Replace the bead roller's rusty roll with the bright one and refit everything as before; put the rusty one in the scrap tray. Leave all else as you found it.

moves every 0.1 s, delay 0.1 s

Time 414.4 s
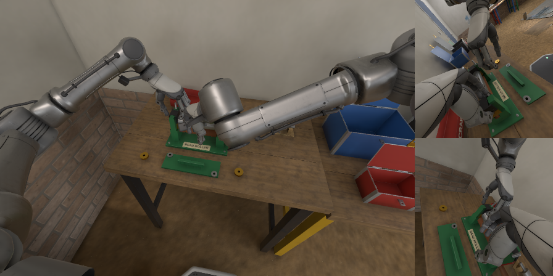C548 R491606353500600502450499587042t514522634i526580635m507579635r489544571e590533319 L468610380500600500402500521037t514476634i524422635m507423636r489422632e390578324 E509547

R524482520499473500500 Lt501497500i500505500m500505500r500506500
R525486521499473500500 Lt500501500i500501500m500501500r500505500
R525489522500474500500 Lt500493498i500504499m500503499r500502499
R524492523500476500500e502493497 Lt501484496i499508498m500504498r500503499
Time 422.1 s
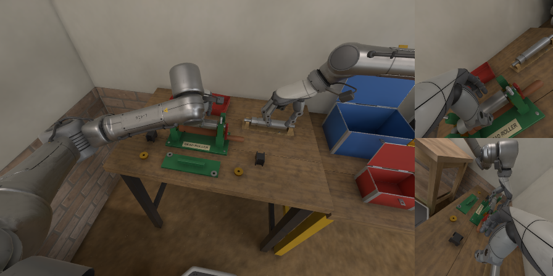C548 R557602361500600500402500519041t514522634i525580635m507579635r489543571e631530289 L496613377500600500477500403047t513481634i525417635m506418636r489417631e409590329 E509547

L500512499t501495500i500504500m500505500r500504500
L499505499t501492500i500508500m500508500r500508500
L499501499t502490500i500510500m500510500r500510500
Lt502489500i500511500m500511500r500511500
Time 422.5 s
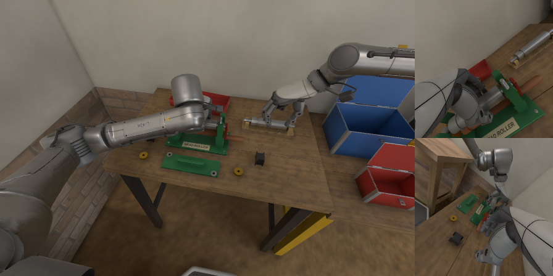C548 R557602361500600500402500519041t514522634i525580635m507579635r489543571e631530289 L496618377500600500477500403039t514477634i525421635m506422636r489421631e408594327 E509547

Lt500501500i500505500m500506500r500505500
Lt501489497i499506498m500503498
Lt503471490i498514495m500507496r500505498
Lt506456480i497522491m500511494r500507498
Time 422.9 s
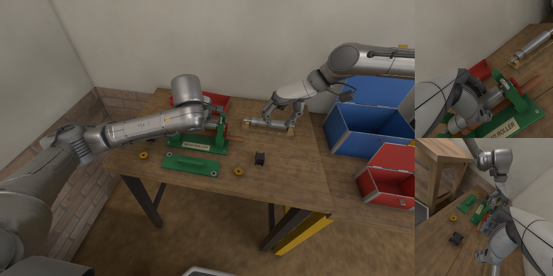C548 R557602361500600500402500519041t514522634i525580635m507579635r489543571e631530289 L496618377500600500477500403029t515474634i525428635m506428636r489428632e408594327 E509547

Lt505456480i497523491m500513495
Lt505457480i498525490m499514494
Lt505458481r500508498
Lt505458481i498525491
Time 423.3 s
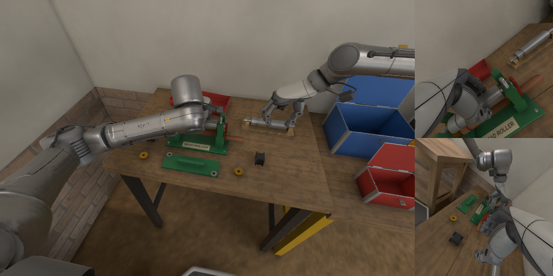C548 R557602361500600500402500519041t514522634i525580635m507579635r489543571e631530289 L496619377500600500476500403026t515471634i525428635m506428635r489427632e408594327 E509547

Lt505457481
R498499499 L499496499t505457480
Lt505457480
Lt505457480
Lt505457480
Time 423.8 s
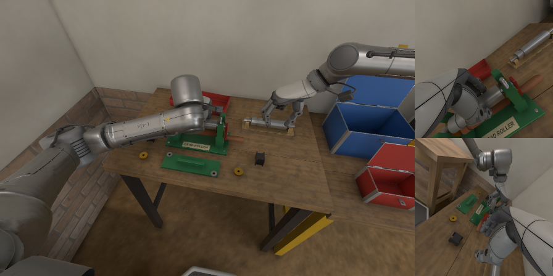C548 R557602361500600500402500519041t514522634i525580635m507579635r489543571e631530289 L496619376500600500477500403026t515471634i526428635m506428635r489427632e408594326 E509547

Lt505457480r500508497
Lt505457480
Rt499495501i500506502m500504501r500499503 Lt505457480
Rt497485502i500517503m500513502r499499519 Lt505457480
Rt496475500i500527500m500524501r498516546 Lt505457480r500507498
Rt496474498i499524497m499527499r498551555 Lt505457480
Ri499515497m499520498r500565538 Lt505457480
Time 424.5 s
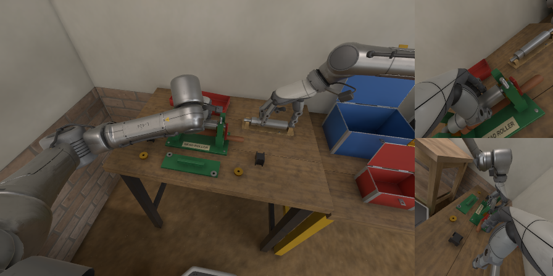C548 R557602361500600500402500519081t511503636i525602637m507598637r488548607e631530289 L496619376500600500477500403026t515471634i526428635m506428635r489427631e408594326 E509547

Rr501552513 Lt505457480
Rr502522500 Lt504457480
Rr501510499 Lt504457480m500514495
Rt501504501i500497501m500498500r500498499 L499492499t504457480
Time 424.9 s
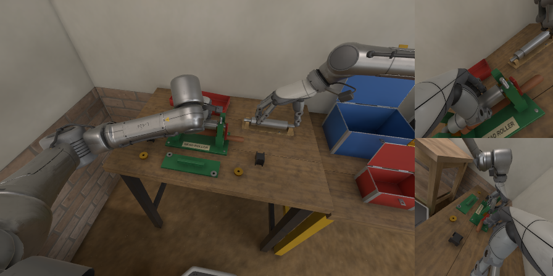C548 R557602361500600500402500519104t509490633i525613635m506612635r489609632e631530289 L496619376500600500477500403026t515471634i526428635m506428635r489427631e408594326 E509547

Rt501508501i500494501m500494500r500494500 L499482499t504457480
Rt502510500i500491500m500491500r500489500 L500470500t504457480
Rt502510500i500490500m500489500r500490500 L500462499t504457480r500508497e504479512
Rt502509500i500491499m500489500r500489500 L500456498t504458480e504477513
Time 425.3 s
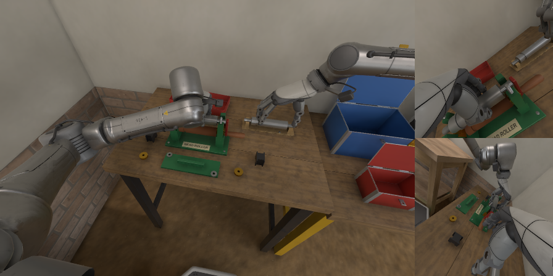C548 R557602361500600500402500519088t510500634i524604636m506605635r489602632e631530289 L496612376500600500477500403026t515471634i526428635m507428636r489427632e409592328 E509547

Rt502510500i500490500m500489500r500489500 L500456498t504458480e505478512
Rt502511500i500490500m500489500r500489500 L499459499t504458481e505479511
Rt502510500i500489500m500489500r500489500 L499462499t504458481r500507498e505480510
Rt502510500i500489500m500489500r500495500 L499462498500501500500t504458481e504480509
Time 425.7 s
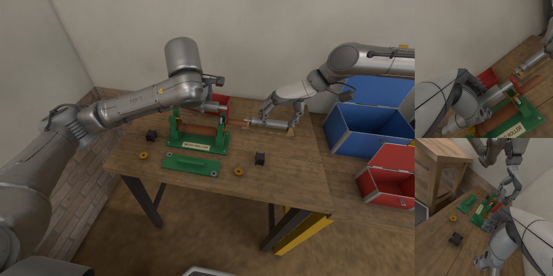C548 R557602361500600500402500519063t512512634i524591636m506591635r489588631e631530289 L496596377500600500477500403026t515471634i526428635m507428636r489427631e410583332 E509547

Rt500499500i500498500m500499500r500498500 L499461498500503500500t504458481e499472509
Rt501513498i500493499m500496499r500497500 L494462497500507500500t504459481e488464506
Rt500499500i500498500m500498500r500498500 L482464494500512500500t504459481e474468498
Rt500503500i500495500m500495500r500497500 L470469491500516500500t504459482e464480489
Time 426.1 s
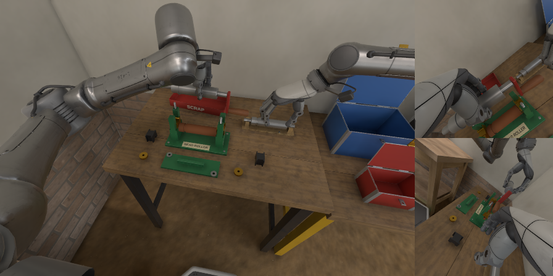C548 R557602361500600500402500519045t514521633i524582635m506584635r489583632e631530289 L494582376500600500469500405026t515471634i526428635m507428636r489427631e408572335 E509547

Rt500507500i500495500m500498500 L461478490500518500500t504459482i497524491e457490481
Rt500499500i501500500m501500500r500499500 L457487489500519500500t504459482e454495475
Rt500499500i501500500m500499500r500499500 L456493489500518500500t504459482e457501472
Rt499497500 L456496488500518500500t504459482e461505470
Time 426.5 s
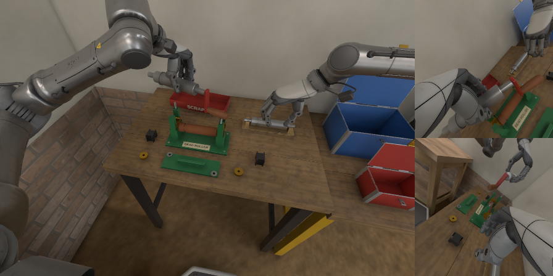C548 R557602361500600500402500519041t514523634i525579635m507581635r489581632e631530289 L478575372500600500445500417026t515471634i526428635m507428636r489427631e391566328 E509547

L457498488499518500500t503460482
L457500488499518501500t503460482
L457501489500519501500t503460482
L457504489500519500500t503459482
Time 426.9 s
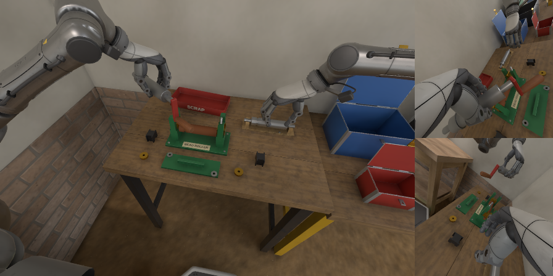C548 R557602361500600500402500519042t514521634i525579635m506580635r489580632e631530289 L459577367500600500424500435026t515471634i526428635m507428636r489427631e374567313 E509547

L458507489500518500500t504459482
L460510489500518500500t503459482
L461513489499518500500t503460482r501507498
L463517490499518501500t503460482
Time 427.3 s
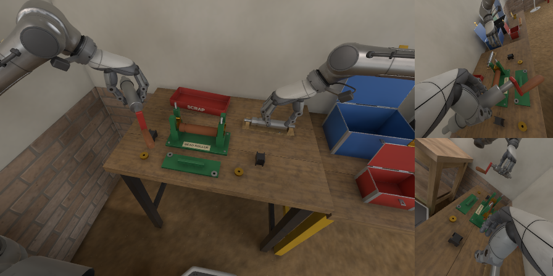C548 R557602361500600500402500519042t514522634i525579635m506580635r489580632e631530289 L444581364500600501411501455026t515471634i526428635m507428636r489427631e362566299 E509547

L466521490500518501500t503460482
L469525491500518501500t503460482
L474530492499518501500t503460482
L479533493499518501500t503460482
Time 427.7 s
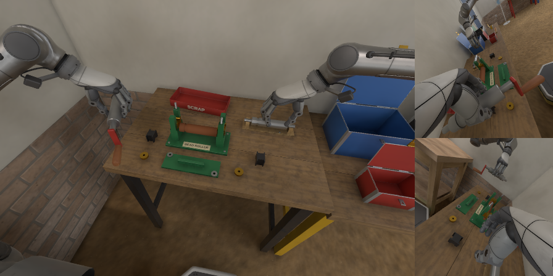C548 R557602361500600500402500519042t514522634i525579635m506580635r489580632e632530289 L427594360500600501401500484026t515471634i526428635m507428636r490427631e357569289 E509547

L484536494500519501500t503460482
L489537495500518501500t504460482
L493536496500517501500t504460482
L497532497500515501500t504460482
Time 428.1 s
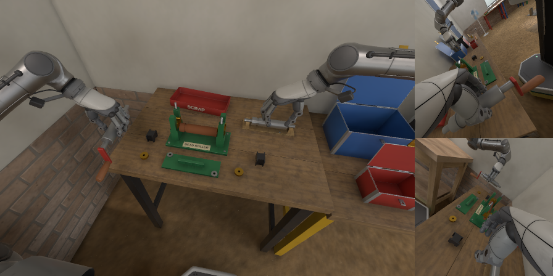C548 R557602361500600500402500519042t514522634i525579635m506580635r489580632e632530289 L420612358500600500401500512026t515471634i526428635m507428636r490427631e359577287 E509547

L500527498500509500500t504460483
L501524498t504460483
L501523498500500501500t504460483
L500521498t504460483i496524491
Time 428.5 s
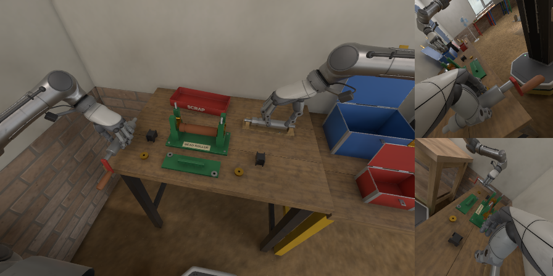C548 R557602361500600500402500519042t514522634i525579635m506580635r489580632e632530289 L419626358500600500403500523026t515471634i526428635m507428636r490427631e362585288 E509547

L501520498t504460483
L501517498t504460483
L501510498t504460482
L501504498t504460482
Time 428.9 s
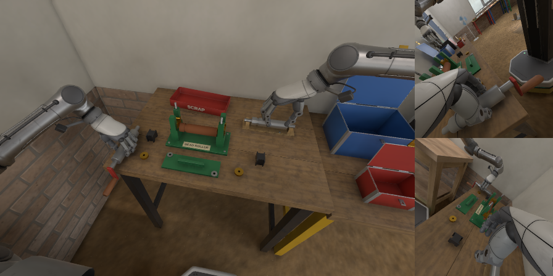C548 R557602361500600500402500519042t514522634i525579635m506580635r489580632e632530289 L419637358500600500403500523026t515471634i525428635m507428636r489427631e363590287 E509547

Lt504459482i497525490
Lt504459482
Lt504459482
Lt504459482
Lt504459482
Lt504459482
R502499497 Lt504459482
L502495499t504459482m499514494
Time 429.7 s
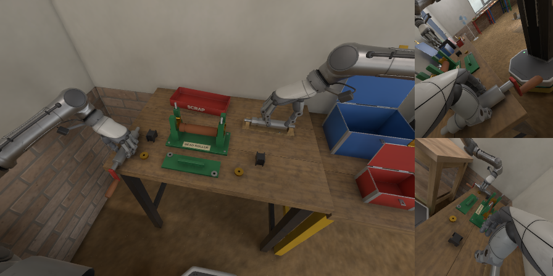C548 R557602361500600500402500519042t514522634i525579635m506580635r489580632e631530289 L419639358500600500403500523026t515471634i524428635m507428636r489427631e364591287 E509547

R502499498 Lt504459482
Lt504459482
Lt504458481
L501499498t503461484i498523492m500513495
R495493500 L501498498t501482495i499511497m500506498r500503499
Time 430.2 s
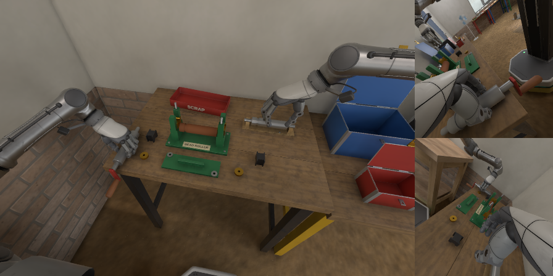C548 R557602361500600500402500519042t514522634i525579635m506580635r489580632e632530289 L420639358500600500403500523026t515471634i524428635m506428636r489427631e364591287 E509547

R487485502500500501500 Lt500501500i500499500m500500501r500499500
R474483505501500502500 L500497499m500499500
R461487508501500502500 L500496499i500499500m500499500r500499500
R454491510500499502500e473498527 Lt500499500i500499500m500499500r500499500
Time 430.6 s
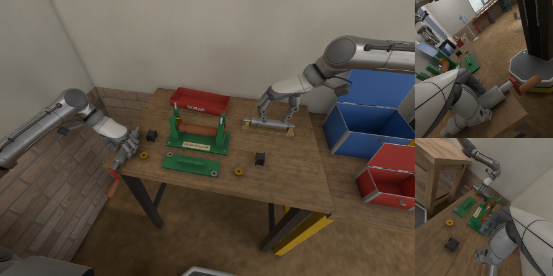C548 R551598363499600500402499519042t514522634i525579635m506580635r489580632e629529292 L419639358500600500403500523030t515474634i524427636m506428636r489427631e364591287 E509547

R452493511500499503500e471499527 L501497499t500500499i500499500m500498500r500498500
R452495510501500503500e470500526 L501487499t499504499i500495499m500495499r500494500
R452496510502499503500e469503525 L501473499t500501500i500498500m500498499r500498500
R455498509e469504523 L503459499500500499500t500503500i500496500m500497499r500496500
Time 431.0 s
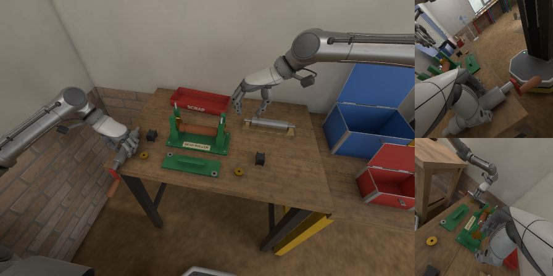C548 R530595367496600500402496518042t514522634i525579635m506580635r489580632e617528303 L420636358500600500403500523035t514476634i524424635m506424636r489424631e364590287 E509547

R459500508501500503500e470505521 L507450501i500497500m500497500r500496500
R473510506 L513447505499500498500i500498500r499497500
R490523502 L521448508499500498500r499500500
R500531499 L530454512499500498500
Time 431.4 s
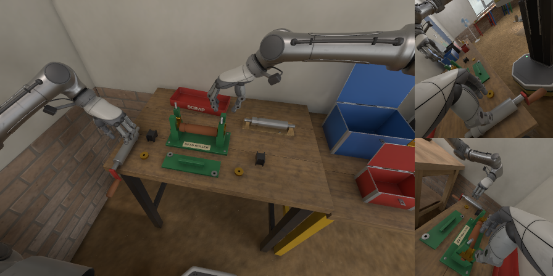C548 R513596372493600501402493517042t514522634i525579635m506580635r489580632e606529312 L423617360501600500403501523042t514478634i524420635m506421635r489419631e363582292 E509547

R503533498 L537460515499500498500
R501532498e496519505 L541468518500499498500
R500530499e494515505 L544475520500499498500
R501525499 L547481521500500498500
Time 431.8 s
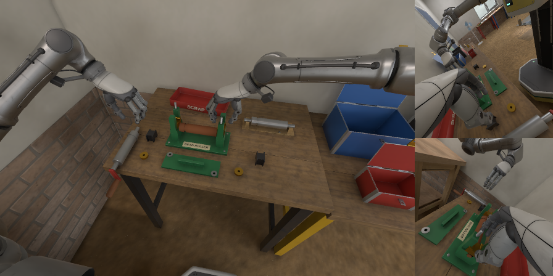C548 R513609372492600501402492518042t514522634i525579635m506580635r489580632e604537313 L435601365503600499403504523042t514478634i524420636m506420635r488420631e370578305 E509547

R501517499r500499500 L550485521500500498500
R501509498t501503500i500496500m500496500r500495500 L551490521500499498500
R501504498t501507500i500493500m500493500r500492500 L549494520500499497500
Rt502510500i499490500m500490500 L535506514
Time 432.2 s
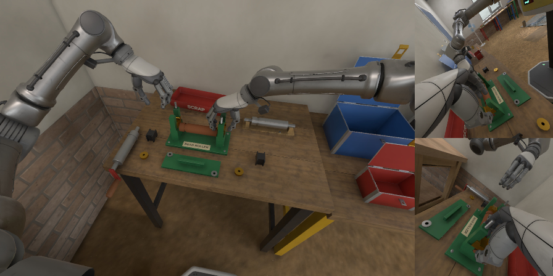C548 R512619372492600501402492518041t514522634i525579635m506579635r489579632e604541314 L458593376506600497403506522042t514478634i524420636m506420635r488420631e385577321 E509547

Rt501509500i499495500m500495500r500494500 L517522506
Rt500502500i500501500m500495500r500495500 L504533501
Rt500502499i500496499m500499499r500494500 L500535500
Rt500510497i499492498m500497499r500497499 L500535499
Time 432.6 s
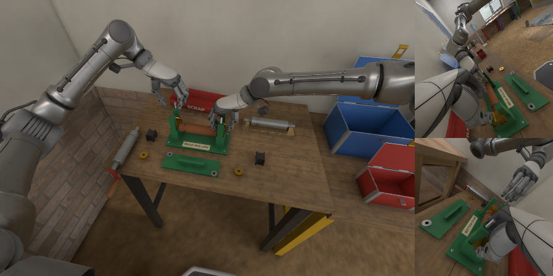C548 R512619372492600502402492518027t515529634i525573636m506572636r489571632e603541314 L468600380508600497403508522042t514478634i524420636m506420635r488420631e392581324 E509547

Rt501518495i499488497m500496498r500496499 L501535498501500500500
Rt501519495m500495498r500496498 L501530498
Rt501518495i499489497m500494498 L501521499i500501500m500501500
Rt501518495 L501511499t501497501i500504500m500504500r500504500
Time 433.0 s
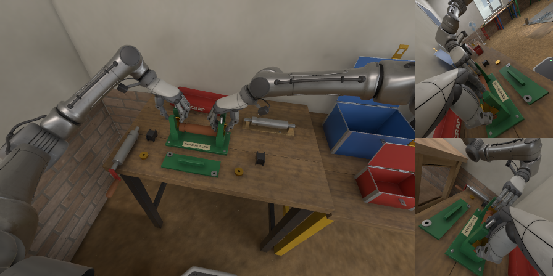C548 R512619372492600501402492517024t515530634i525571635m506571635r489570632e604541314 L468615380508600498403508522042t514478634i524420636m506420635r488420631e393589321 E509547

Rt501518495r500496499 L501504498t501493501i500508500m500508500r500508500
Rt501518495r500497499 Lt502490500i500510500m500510500r500510500
Rt501518495 Lt501495500i500506500m500505500r500505500
Rt501518495 Li500505500m500505500r500504500
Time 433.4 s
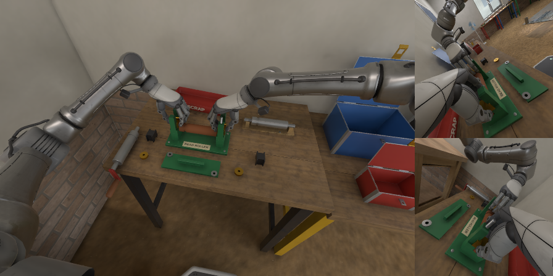C548 R512619372492600501402492517024t515531634i525571635m506571635r489571632e604541314 L468619380508600498403508522029t515473635i524427636m506428635r488427631e393591320 E509547

Rt501518495 Lt500494498i500503499m500501499r500505500
Rt501518495 Lt501486496i500506498m500503498
Rt501518495i499488497 Lt502478494i499509497m500504498r500503499
Rt501518495 Lt502480494i499510497r500504499
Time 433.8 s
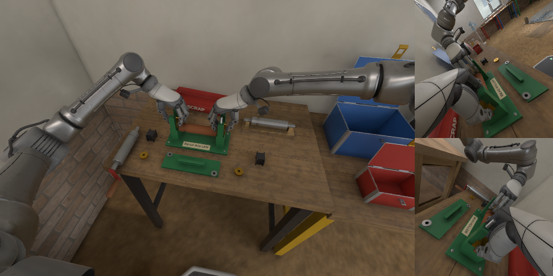C548 R512619372492600501402492517024t515531634i525571635m506571635r489571632e603541314 L468619380508600498403508522025t515471634i525430635m506430635r488431632e393591320 E509547

Rt501518495 Lt502480494i499511496m500505498
Rt501518495 Lt502480494m500506498
R501491498t501518495 L501490499t501481494i499511497
R501479498t501518495 L501478499t501480494r501505498
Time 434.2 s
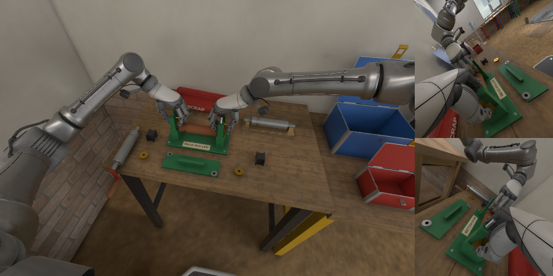C548 R512619372492600501402492518024t515531634i525571636m506571635r489571632e603541314 L468619380508600498403508522024t515470634i525430635m506430635r488431632e393591320 E509547

R501469499t501518494 L501468499t501480494
R501466498t501518494e500483498 L501464499t501480494m500505498
R501464498t501518494 L501464499t501480494r500504499
R501464499t501518495 L500464499t502480494
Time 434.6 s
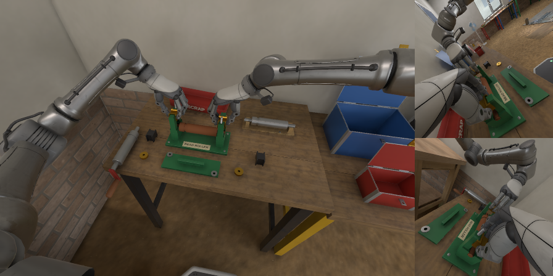C548 R512609372492600502402492518024t515531634i526571636m506571635r489571632e604535313 L468608380508600498403508522024t515470634i525430635m506430635r489431632e392585322 E509547

R501465499t501518495 L500464498t502480494
R501466499t501518495 L500464499t502480494
R512471498t501519495e506489494 L490471506t502480494r500505498
R528478496t501519495e517493488 L474482517t502480494
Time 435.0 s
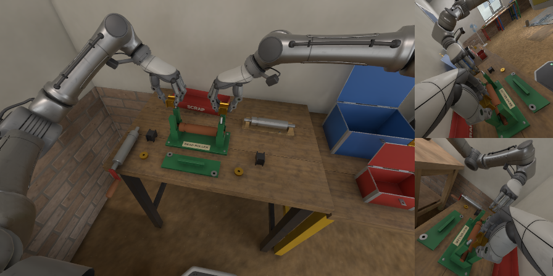C548 R513594372492600502402492518024t515530634i526570636m506571635r489570631e605529311 L468593380508600498403508522024t515470634i525430635m506430635r489431632e392578325 E509547

R542490495t501519495m500495499e525501484 L465499523t502480495
R550502495t501519494e528508482 L464517524t502480495r500504499
R550514496t501519494 L469533520t502480494
R546525496t501519494 L477543514t502480494
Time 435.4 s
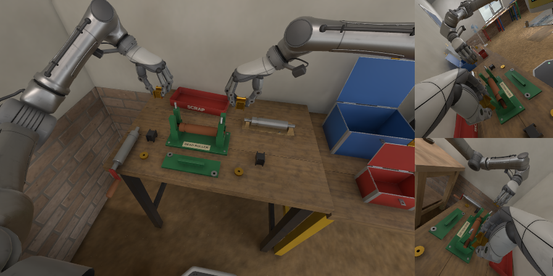C548 R529590370492600502402492518024t515530634i526570636m506570635r489570631e616527304 L454592390509600498403509522024t515470634i525430635m506430635r489431631e391574326 E509547

R537535496t501519494m500495498 L484550509t502480494
R529542496t501519494e510525496 L489553506t502480494
R521547497t501519494e505525499 L494553503t502480494
R515549497t501519494e501528503 L497552501t502480494
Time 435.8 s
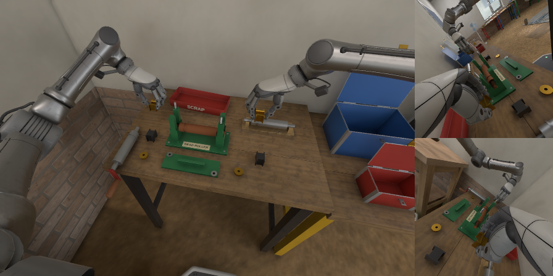C548 R545604369492600501402492518024t515530634i526570636m507570635r489570631e625537298 L446614395509600498403509522024t515470634i525430635m506430635r489431632e392582324 E509547

R510550498t501519494e498531504 L498545499t502480494e506512499
R506549498t501519494e496531505 L500533498t502480494e508512499
R503542498t501519494e495527504 L500520499t502480494
R501531498t501519494e494520505 L500512498t502480494
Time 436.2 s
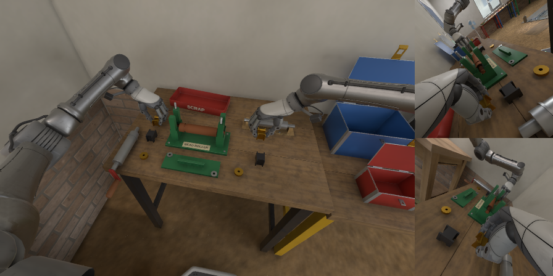C548 R550627369492600501402492518024t515530634i526570636m507570635r489570631e625549298 L445634395508600498403509522024t515470634i525430635m506430635r489431632e394589322 E509547

R500519498t501519494 L500505498t502480494
R500511498t501519494 Lt502480494m500504499
R500504499t501519494 Lt502480494
R500501499t501519494 Lt502480494
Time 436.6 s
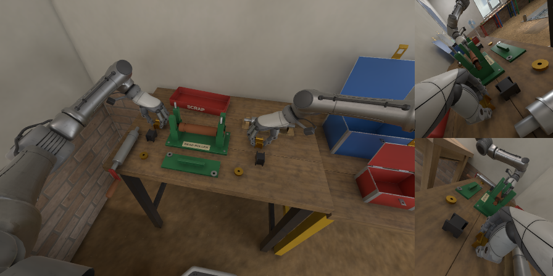C548 R550637369492600501402492518024t515530634i526570636m507570635r489570631e624555299 L445637395508600498403508522024t515470634i525430635m506430635r489431632e395591321 E509547

Rt501519494 Lt502480494
Rt501519494 Lt502480494
Rt501517495i498490497m500496498 L501499499t502482495i499510497
Rt500508498i499495499m500498499r500499500 Lt501492498i499504499m500502499r500502499
Rt500499500i501500500m500500501r500501500 L500498499t500501500i500499500m500499500r500499500
R500499499i501501500m500501500 L500498499
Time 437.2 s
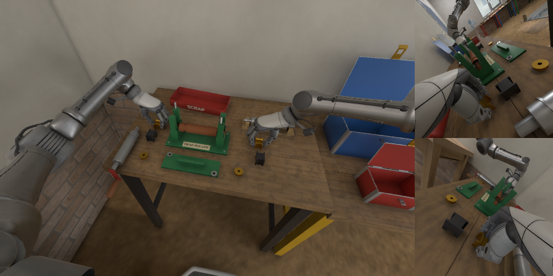C548 R550637369492600501402492518025t515530634i525571636m507571635r489571632e624555299 L445637396508600498403508522025t515471634i525429635m507430635r489430632e395591322 E509547

R500498499i500501500r500501500 L500497499i500499500m500499500r500499500
Rt500499500i500501500m500501500r500501500 Lt500501500i500499500m500499500r500499500
R500497499i500502500m500502500r500502500 L501496499t500501500i500498500m500498500r500498500
R500489499500501500500t499495500i500506500m500506500r500506500 L501488498500499500500t499505500i500495500m500495500r500494500
